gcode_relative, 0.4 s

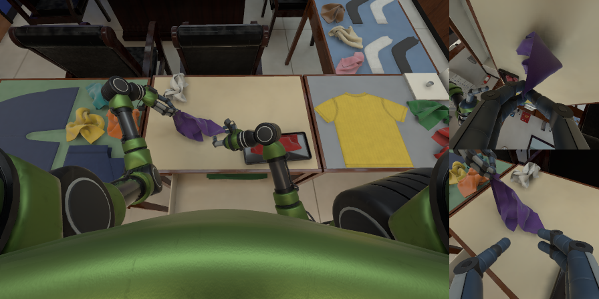R 428 15 947, 54 46 -71, 64 -77 0, 44, tips 0 -31 145, 12 30 146, -12 30 147. L 545 228 943, -18 -73 -66, 94 6 -33, 0, tips 0 6 146, 12 -3 147, -12 -1 147. Base. Head 0 69. Camera 89 1 1638, 36 0 -93, 0 -100 0

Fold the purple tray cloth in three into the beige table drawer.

T1 G91 G1 X0.0 Y0.0 Z0.0 A0.0 B0.0 C0.0 S44.1
T2 G91 G1 X1.9 Y31.1 Z-33.8 A2.9 B2.2 C6.7 S0.0
